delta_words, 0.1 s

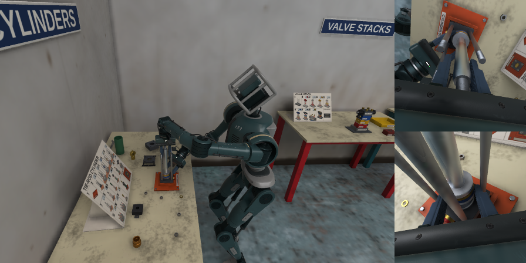R -139 904 1088, -54 51 -67, -77 0 63, 48. L -148 753 1074, 0 100 1, -98 0 -19, 31. Base. Camera 967, 2 48 88, 100 -5 0

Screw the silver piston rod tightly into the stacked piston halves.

R down 5 tipright 1 close 9 L right 0 ccw 2 B500500500
